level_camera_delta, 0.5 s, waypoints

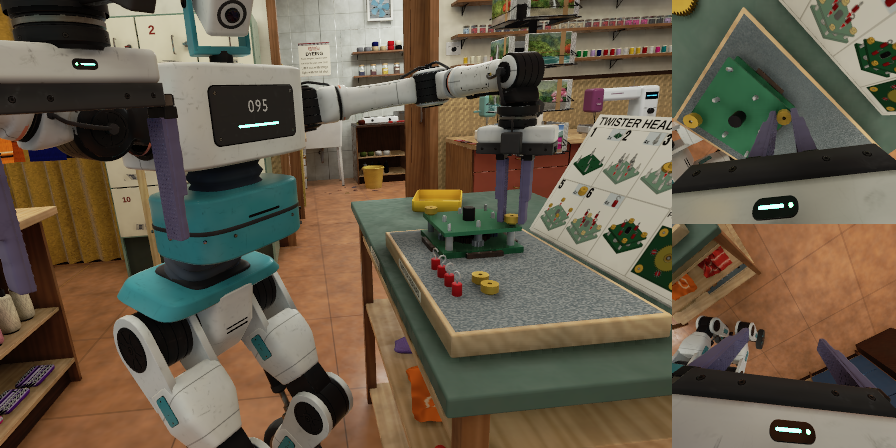R -208 115 361, 0 100 0, -57 0 -82, 128. L 319 230 786, 0 100 0, 82 0 -57, 26. Base. Camera 333, -2 28 96, 100 6 0

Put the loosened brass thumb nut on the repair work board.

R500500500 L499497500501427500475 B500500500
